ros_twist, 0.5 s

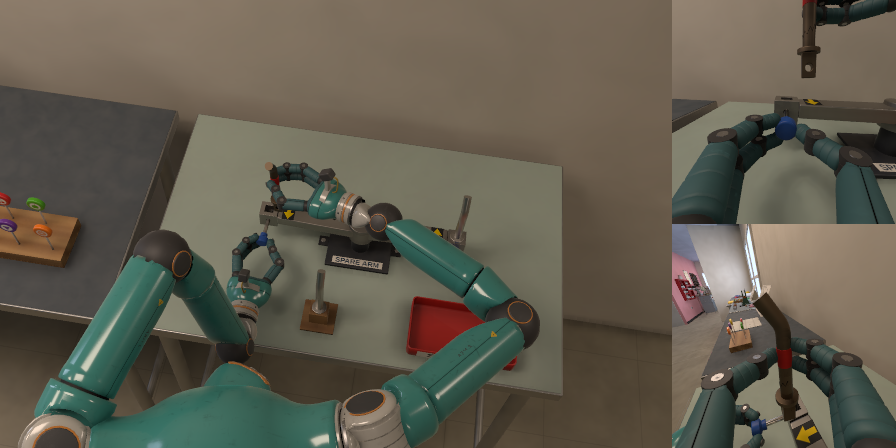R 565 -106 227, 53 84 -12, 84 -54 -6, 10, tips 0 -14 144, 12 13 146, -12 13 146. L 508 -65 81, 97 -23 0, -23 -97 0, 12, tips 0 19 145, 12 -12 146, -12 -8 146. Base. Camera -307 -121 1454, 53 -6 -85, -8 -100 3

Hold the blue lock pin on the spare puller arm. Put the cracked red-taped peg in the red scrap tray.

right_twist: {linear: {x: -0.118, y: -0.158, z: -0.013}, angular: {x: -0.66, y: 0.54, z: -0.10}}
right_gripper: {position: 0.000}
right_thumb: {thumb_x: 0.000, thumb_y: 0.000, thumb_z: 0.000}
right_index: {index_x: 0.000, index_y: 0.000, index_z: 0.000}
right_middle: {middle_x: 0.000, middle_y: 0.000, middle_z: 0.000}
left_twist: {linear: {x: 0.000, y: 0.000, z: 0.000}, angular: {x: 0.00, y: 0.00, z: 0.00}}
left_gripper: {position: 0.000}
left_thumb: {thumb_x: 0.000, thumb_y: 0.000, thumb_z: 0.000}
left_index: {index_x: 0.000, index_y: 0.000, index_z: 0.000}
left_middle: {middle_x: 0.000, middle_y: 0.000, middle_z: 0.000}
cmd_vel: {linear: {x: 0.000, y: 0.000}, angular: {z: 0.000}}
